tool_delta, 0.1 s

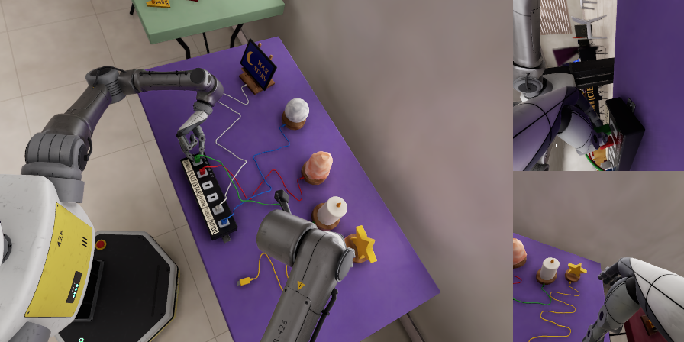R 214 696 130, 0 100 0, 100 0 0, 104, tips 9 -10 133, 25 112 135, 7 113 135, -11 113 131. L -90 961 490, 32 52 -79, 92 3 40, 4, tips 16 -36 134, 17 -64 135, 7 -49 68, -11 -47 60. Camera 1030, 11 90 42, 99 -12 0

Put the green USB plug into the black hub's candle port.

R500500500500500500500 L506500503500500500496t504470487i506531485m500501501r500500500
